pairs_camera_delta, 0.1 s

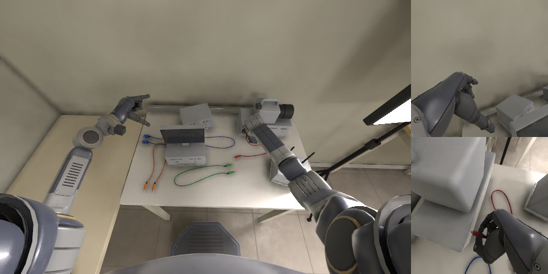R 224 -20 884, -38 5 92, 88 33 34, 0, tips 17 36 107, 18 58 108, 6 45 63, -10 43 56, -22 42 51. L -236 -110 648, 50 -2 86, 0 100 2, 71, tips 15 12 123, 15 -104 124, 6 -43 75, -10 -40 66, -21 -39 60. Base. Head 0 56. Camera 777, 0 -56 -83

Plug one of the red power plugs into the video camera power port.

R: position x=-1 y=-11 z=+3 rotation rx=+0.2 ry=+0.4 rz=+0.9 grip=-1 thumb thumb_x=+6 thumb_y=+30 thumb_z=-26 index index_x=+9 index_y=-30 index_z=-29 middle middle_x=+0 middle_y=+0 middle_z=+0 ring ring_x=+0 ring_y=-1 ring_z=+0 little little_x=+0 little_y=+0 little_z=+0 | L: position x=+0 y=-1 z=+1 rotation rx=-0.1 ry=+0.0 rz=+0.0 grip=+1 thumb thumb_x=+0 thumb_y=+0 thumb_z=+0 index index_x=+1 index_y=-2 index_z=+0 middle middle_x=+0 middle_y=+0 middle_z=+0 ring ring_x=+0 ring_y=+0 ring_z=+0 little little_x=+0 little_y=+0 little_z=+0 | base forward=+0 left=+0 turn_left=+0.0
